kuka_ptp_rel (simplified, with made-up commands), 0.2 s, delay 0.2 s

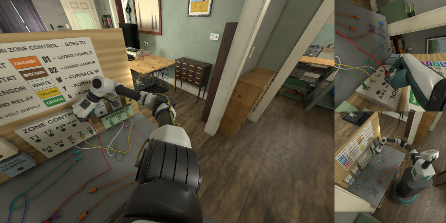R joints 15 72 77 -77 68 80, 482 -477 1143, 52 -20 -83, 32 95 -3, 1, tips 18 36 124, 16 57 125, 7 45 63, -10 43 56, -22 42 51. Torso joints 440. Base. Head -83 39. Camera 1 -92 1554, 9 -77 -63, -99 -12 0

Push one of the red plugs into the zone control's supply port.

PTP_REL {A1 1.39, A2 -5.24, A3 -3.22, A4 -6.51, A5 -6.45, A6 1.24}
GRIP(0.4)
